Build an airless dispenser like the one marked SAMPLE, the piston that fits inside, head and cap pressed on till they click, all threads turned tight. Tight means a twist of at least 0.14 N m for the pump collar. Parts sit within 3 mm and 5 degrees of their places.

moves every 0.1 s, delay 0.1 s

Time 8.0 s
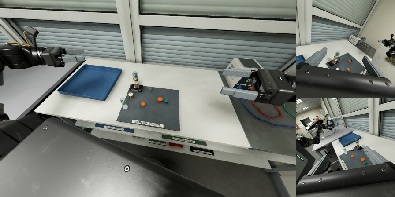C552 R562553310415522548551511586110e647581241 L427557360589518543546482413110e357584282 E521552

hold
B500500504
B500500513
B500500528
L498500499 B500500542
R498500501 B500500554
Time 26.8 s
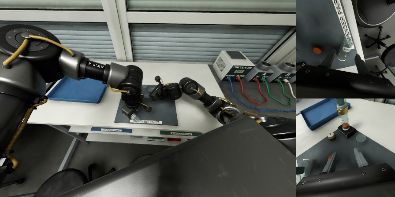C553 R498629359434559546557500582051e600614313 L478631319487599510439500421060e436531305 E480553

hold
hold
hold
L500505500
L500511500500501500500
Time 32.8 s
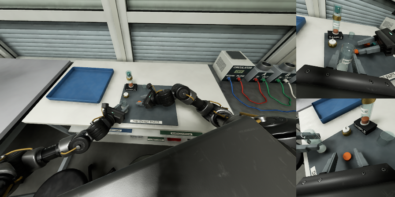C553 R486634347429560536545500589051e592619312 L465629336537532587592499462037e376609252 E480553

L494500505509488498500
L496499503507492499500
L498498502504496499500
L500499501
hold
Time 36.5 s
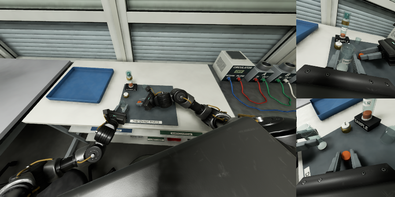C553 R484638348428560535545500590028e590622309 L462632338524521595597500476037e388624244 E480553

R494462496500498500500
R485461490500497499500
R474466483500497499500e468470542
R465471478500498500500e463464544
R462476476500498500500e461456544
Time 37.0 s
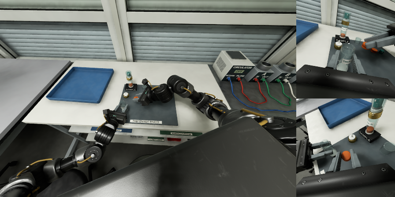C553 R478623344427560533541500591028e582612324 L462632338524521595597500476037e388624244 E480553

R463482478500497500500e461456537
R466488482e463464527
R474498491499498500500e476484511
R484506499
R493507502
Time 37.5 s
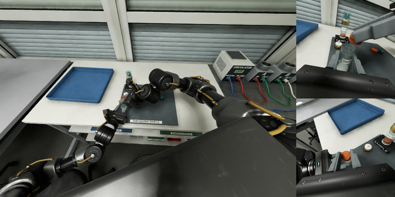C553 R461615335426560531539499592028e565595340 L462632338524520595597499476037e388624244 E480553

hold
hold
hold
R500502500
R501503500
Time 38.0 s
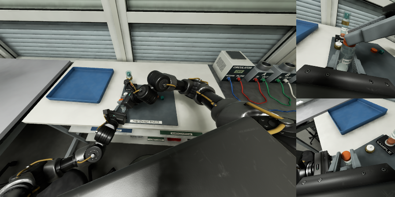C553 R459617335426560530538500592028e565597338 L462632338524520595597499476037e388624244 E480553

R501506500
R501507500
R500507500
R500504500
hold
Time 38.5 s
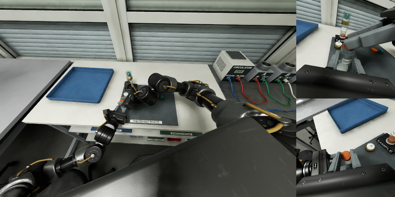C553 R460619335426560530538500592028e566600337 L462632338524521595597500476037e388624244 E480553

hold
hold
R500500500500500500515
hold
hold
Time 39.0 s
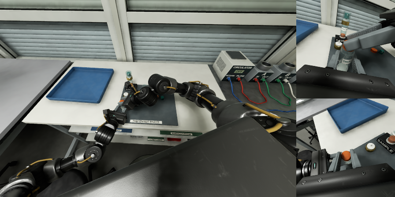C553 R460620335426560530538500592035e566601336 L462632338524521595597500476037e388624244 E480553

hold
R500498501500499499500
R499495502499497497500
R498489505498493495505
R498483508498490492500
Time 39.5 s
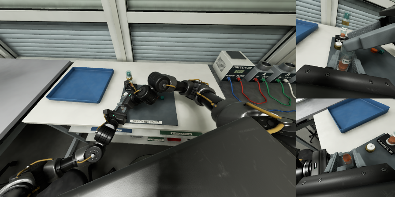C553 R459619335427562528535500594048e565599338 L462632338524521595597500476037e388624244 E480553

R499478511497487490503e491447525
R499475512497485488500e492435526
R500475513497485487504e492432522
R500475513498485487500e488438515
R501477512499485487503e488442510
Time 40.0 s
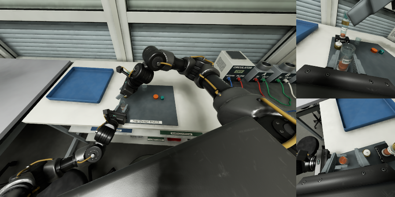C553 R459607341435576509513500599055e561573349 L462632338524520595597500476037e388624244 E480553

R501480513500484487500e483446506
R500487513500485487500e481453502 Le500500500
R500492513500485487500e477459499
R500498513501485488503e477462497
R501504514502485488500e475467495
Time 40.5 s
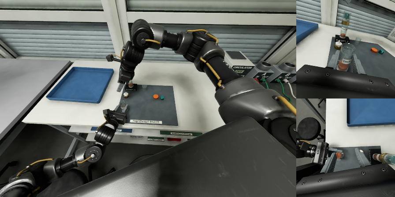C553 R459600347454588493486500599061e553547351 L462632338524521595597499476037e388624244 E480553

R501510514503485488500e472471493
R501516514504484488500e468475491
R501521515505485488500e466483490
R501526516506485488500e464491489
R501528515506485489500e462492487
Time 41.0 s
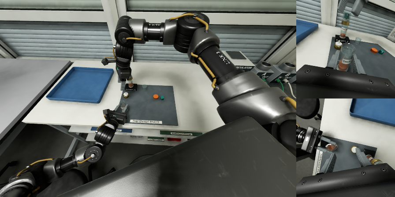C553 R460607355475596489460500592061e538534348 L462632338524520595597500476037e388624244 E480553

R501529515506485489500e463496486
R501529516507485489500
R500529516508485490500
R500529514507487492500
R500531510505491494500
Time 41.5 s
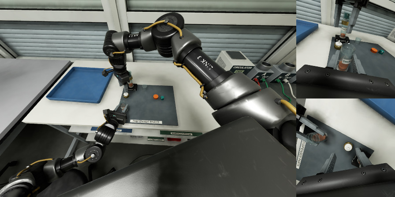C553 R460623363497600497436500576061e516535339 L462632338524520595597499476037e388624244 E480553

R501529506503495496500
R501522503
R500513501
R500506500
hold
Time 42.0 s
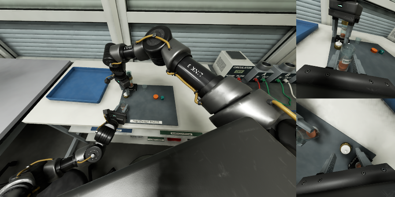C553 R460633365500600500432500573061e511541338 L462632337524521595597500476037e388624244 E480553

hold
hold
R500507500
R500514500501500500500
R500519500
R500518500
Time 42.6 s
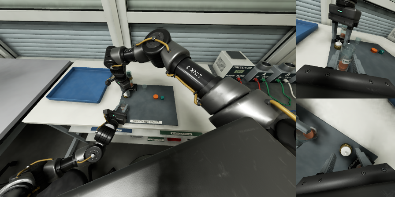C553 R460637364500600500432500574061e511543338 L462632338524521595597500476037e388624244 E480553

R500515500500500501500
R500510500
hold
R500502500
hold
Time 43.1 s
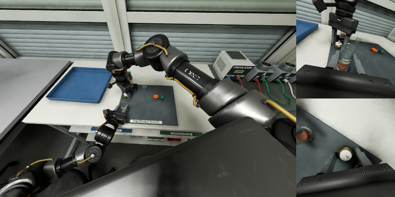C553 R460642365500600501432499574061e511548338 L462632338524520595597500476037e388624244 E480553

R500500500500500500460
R500500500500500500460
R500500500500500500460
R500500500500500500460
R500500500500500500490
R500500500500500500490
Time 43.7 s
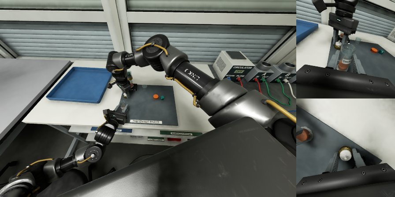C553 R460642364500600501432499574040e511548338 L462632338524521595597500476037e388624244 E480553

R500500500500500500490
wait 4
R500492500500499500500
R500481500500497500500
R501467497500495500500
R501458491499494500500e508472502
R501459477499493499500
R501467464499493499500
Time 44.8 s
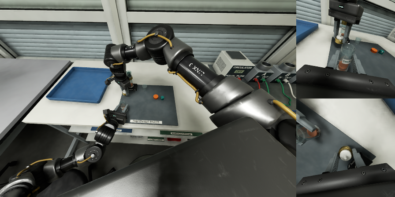C553 R460631363499600501428499569040e514539339 L462632338524520595597500476037e388624244 E480553

R502473454500492499500
R501476451499492500500e509475499
R502480451499493500500e505474496
R502486457499494500500e500481495
R501499472499495499500e498493497
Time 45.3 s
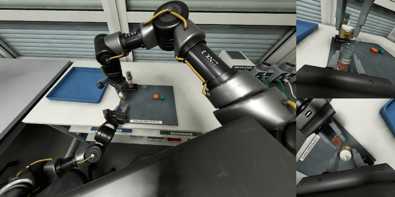C553 R461617342500600501420499559040e519526339 L462632338524521595597500476037e388624244 E480553

R500510487499496499500
R500511497
hold
hold
hold
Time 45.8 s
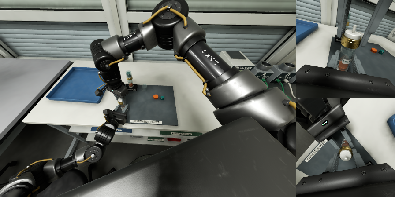C553 R461618334501600500416501555040e518525338 L462632337524521595597499476037e388624244 E480553

R500503500
R501506501
R501509501
R501509501
R500507500
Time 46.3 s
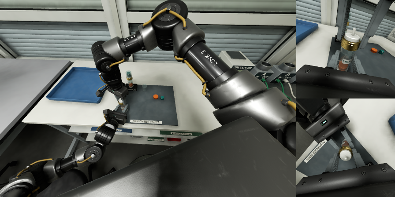C553 R461621334500600500416500555040e518527339 L462632338524521595597500476037e388624244 E480553

R501506500
hold
R501502500500500500500
hold
hold
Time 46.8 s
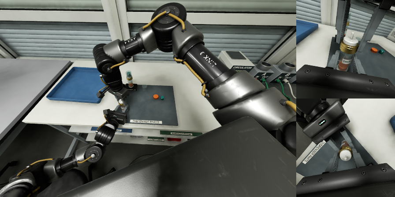C553 R461622335500600500416500555040e518528339 L462632338524520595597500476037e388624244 E480553

R500502500500507500500
R500502500500517500500
R500502500500532500500
R500502500499545500500
R500502500499554500500e502505502
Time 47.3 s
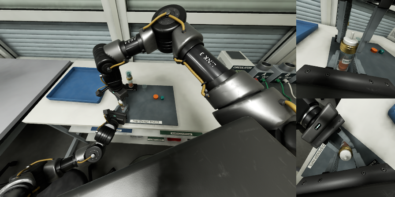C553 R461622334500600500431500572040e518530339 L462632338524520595597500475037e388624244 E480553

R500502500499558500500e502501501
R500502500500559500500e501498500
R500502500500560500500
R500502500499560500500e501502501
R500502500499559501500e501502501
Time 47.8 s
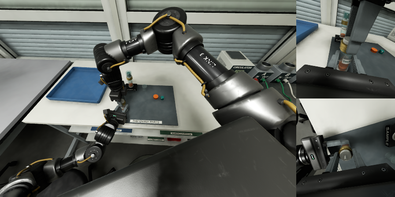C553 R461622334500600500521500598040e518531340 L462632338524521595597500475037e388624244 E480553

R500502500499559501500e501498500
R500502500500560501500
R500502500499559501500e501502501 L500500500500499499500
R500502501499559501500e501502501
R500502501499559501500e500499500
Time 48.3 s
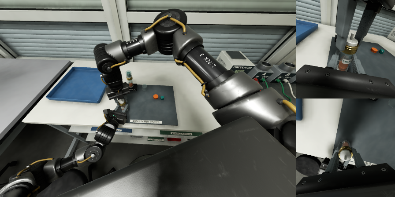C553 R462622334499600500597501524040e519531340 L462632338523521595597501476037e389624244 E480553

R499502500500560501500e501502501
R499502500500559501500e500500500
R499502501500559501500e502501501
R500502501500559501500e501499500
R500502501500560501500e501502501
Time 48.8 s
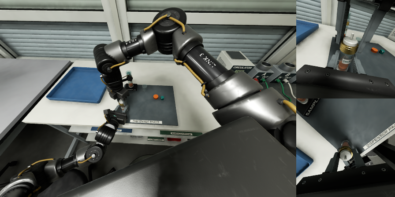C553 R461622334500600500571500430040e518531340 L462632338523521595597501476037e389624244 E480553

R500502501501560501500e500504501
R500502501501560501500e500500500
R500502501501559501500e500500500
R500502501500559500500e499498499
R501502501500557500500
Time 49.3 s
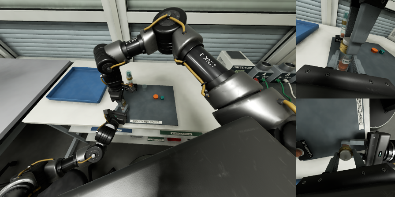C553 R461622334499600501486501401040e518531340 L462632338523520595597500476037e389624244 E480553

R501502500500554500500
R501502500500541500500e500509502
R501502500500528500500
R500502500500514500500
hold
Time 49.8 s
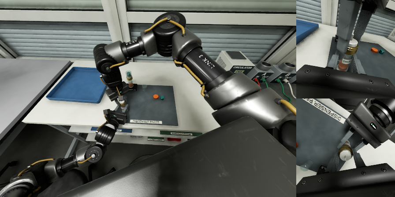C553 R461622334500600501420500440040e518533340 L462632338523521595597500476037e389624244 E480553

hold
R500502500500500500512
hold
hold
hold
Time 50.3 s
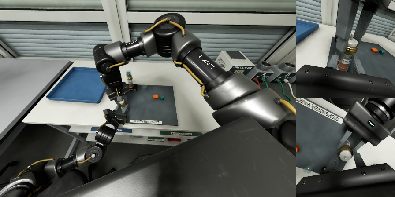C553 R461623334500600501418501443049e518534340 L462632338523521595597500476037e389624244 E480553

R500500500500499500500
R500500500500493500500
R500500500500485500500
R500500500500470500500
R500499500500457500500
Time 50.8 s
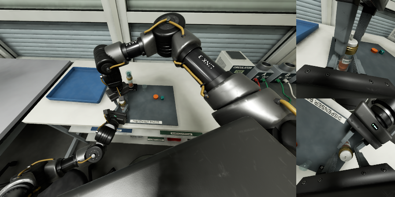C553 R461623334500600501426501432052e518533340 L462632338523521595597500476037e389624244 E480553

R500499500500448500500e499485496
R500499500501445500500
R500500500501444500500
R500500500500444500500
R501500500500443500500e498486495
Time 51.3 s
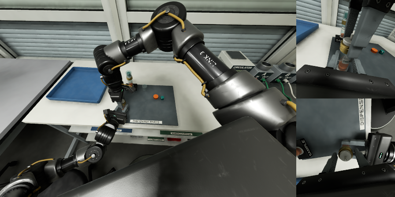C553 R461623334499600501509501400052e517528339 L462632338523521595597500476037e389624244 E480553

R500499500500443500500
R500499500500443500500
R500499500500443500500e496486493
R500500500501443500500
R500500500501444500500
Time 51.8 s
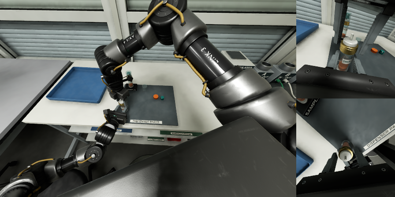C553 R461623334499600500589501454052e516521336 L462632337523521595597500476037e389624244 E480553

R500500500500444500500
R501500500500443500500e499494497
R500499500500443500500e500500500
R500499500500443500500
R500500500500444500500e500500500
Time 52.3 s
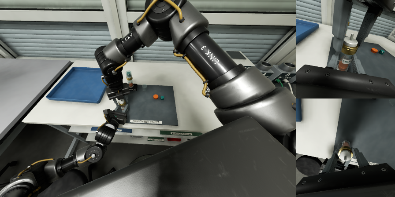C553 R461623334499600500587501549052e514517333 L462632337523521595597500476037e389624244 E480553

R500500500501444500500
R500500499500443500500e501502501
R500499500500443500500e501501501
R501500500500444500500e501503502
R500500501501443500500
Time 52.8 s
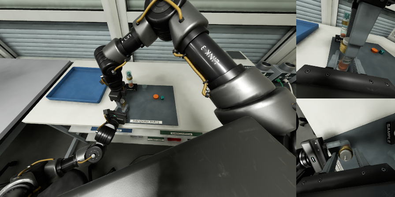C553 R461623334500600499508501600052e514517333 L462632337523521595597500476037e389624244 E480553

R500500500500443500500e499499499
R500499500500443500500e500502501
R501500500500445500500e501502501
R500500500500450500500e499500499
R500500500500461500500e500502501
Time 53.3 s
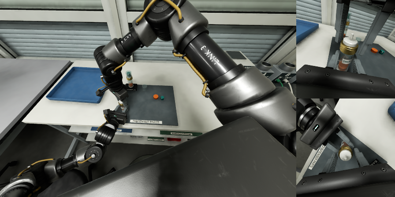C553 R462622334500600500417500556052e513517332 L462632337523521595597500476037e389624244 E480553

R500500500500474500500
R501500500500487500500
hold
R500500500
R500500500500501500482
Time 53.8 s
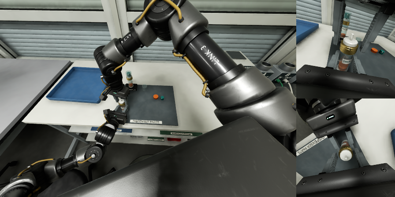C553 R462622334500600500406500534052e513517333 L462632337523521595597500476037e389624244 E480553

hold
R500500500
hold
R500500500500501500500
R500500500500507500500
